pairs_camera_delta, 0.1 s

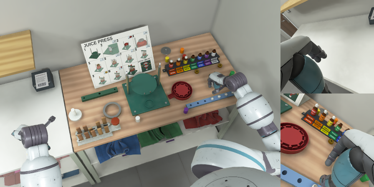R 440 -30 1555, 1 53 85, -31 -80 50, 13, tips 21 34 153, 23 82 155, 8 54 93. L -494 222 1187, 2 53 85, 91 34 -23, 119, tips 21 14 152, 30 -130 154, 6 -130 154. Base. Camera 1406, -1 -54 -84

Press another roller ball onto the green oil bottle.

R: position x=+13 y=+24 z=+1 rotation rx=-0.5 ry=+0.0 rz=+0.0 thumb thumb_x=+0 thumb_y=+0 thumb_z=+0 index index_x=+0 index_y=+0 index_z=+0 middle middle_x=+0 middle_y=+0 middle_z=+0 | L: position x=+0 y=+0 z=+1 rotation rx=-0.1 ry=+0.0 rz=+0.0 thumb thumb_x=+0 thumb_y=+0 thumb_z=+0 index index_x=+0 index_y=+0 index_z=+0 middle middle_x=+0 middle_y=+0 middle_z=+0 | base forward=+0 left=+0 turn_left=+0.0
